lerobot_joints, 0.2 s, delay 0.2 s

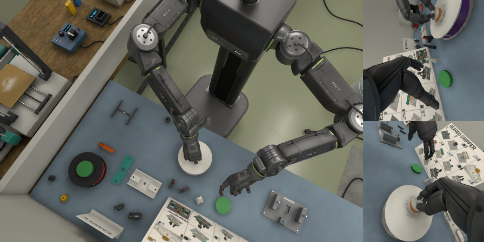R joints 96 2 -112 81 76 -36 42, 524 158 86, -2 5 -100, 65 76 2, 5, tips 13 29 104, 21 47 106, 5 46 105, -9 36 47, -18 35 43. L joints 69 78 -78 112 56 -39 -15, 548 353 117, 46 38 -80, -63 78 0, 81, tips 13 11 103, 20 -89 104, 6 -90 105, -8 -33 56, -18 -33 50. Torso joints 771. Base. Camera 692 207 1027, -25 -18 -95, -61 79 1
{"right_j1.pos": 96.4, "right_j2.pos": 2.1, "right_j3.pos": -111.7, "right_j4.pos": 80.7, "right_j5.pos": 76.4, "right_j6.pos": -36.2, "right_j7.pos": 42.5, "right_grip.pos": 6, "right_thumb_x.pos": 13.1, "right_thumb_y.pos": 29.3, "right_thumb_z.pos": 104.0, "right_index_x.pos": 20.6, "right_index_y.pos": 47.3, "right_index_z.pos": 105.8, "right_middle_x.pos": 5.2, "right_middle_y.pos": 45.6, "right_middle_z.pos": 105.1, "right_ring_x.pos": -8.9, "right_ring_y.pos": 35.7, "right_ring_z.pos": 46.7, "right_little_x.pos": -18.4, "right_little_y.pos": 34.9, "right_little_z.pos": 42.9, "left_j1.pos": 69.4, "left_j2.pos": 78.0, "left_j3.pos": -78.5, "left_j4.pos": 112.3, "left_j5.pos": 55.8, "left_j6.pos": -38.8, "left_j7.pos": -15.1, "left_grip.pos": 100, "left_thumb_x.pos": 12.6, "left_thumb_y.pos": 10.6, "left_thumb_z.pos": 103.2, "left_index_x.pos": 19.6, "left_index_y.pos": -89.1, "left_index_z.pos": 103.9, "left_middle_x.pos": 5.5, "left_middle_y.pos": -89.5, "left_middle_z.pos": 105.4, "left_ring_x.pos": -8.3, "left_ring_y.pos": -33.3, "left_ring_z.pos": 55.7, "left_little_x.pos": -17.6, "left_little_y.pos": -32.5, "left_little_z.pos": 49.8, "t1.pos": 770.9, "forward.pos": 0.0, "left.pos": 0.0, "turn_left.pos": 0.0}

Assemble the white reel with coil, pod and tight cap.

{"right_j1.pos": 94.5, "right_j2.pos": 1.6, "right_j3.pos": -113.1, "right_j4.pos": 80.0, "right_j5.pos": 73.6, "right_j6.pos": -34.7, "right_j7.pos": 44.2, "right_grip.pos": 0, "right_thumb_x.pos": 14.2, "right_thumb_y.pos": 40.5, "right_thumb_z.pos": 99.9, "right_index_x.pos": 18.7, "right_index_y.pos": 39.4, "right_index_z.pos": 102.9, "right_middle_x.pos": 5.2, "right_middle_y.pos": 40.7, "right_middle_z.pos": 101.9, "right_ring_x.pos": -9.1, "right_ring_y.pos": 36.0, "right_ring_z.pos": 46.4, "right_little_x.pos": -17.9, "right_little_y.pos": 34.4, "right_little_z.pos": 43.3, "left_j1.pos": 69.4, "left_j2.pos": 78.2, "left_j3.pos": -78.5, "left_j4.pos": 112.5, "left_j5.pos": 55.7, "left_j6.pos": -38.8, "left_j7.pos": -14.9, "left_grip.pos": 100, "left_thumb_x.pos": 12.6, "left_thumb_y.pos": 10.7, "left_thumb_z.pos": 103.4, "left_index_x.pos": 19.5, "left_index_y.pos": -89.2, "left_index_z.pos": 104.0, "left_middle_x.pos": 5.4, "left_middle_y.pos": -89.4, "left_middle_z.pos": 105.0, "left_ring_x.pos": -8.4, "left_ring_y.pos": -34.0, "left_ring_z.pos": 54.8, "left_little_x.pos": -17.4, "left_little_y.pos": -32.4, "left_little_z.pos": 49.7, "t1.pos": 771.3, "forward.pos": 0.3, "left.pos": -0.1, "turn_left.pos": 0.0}
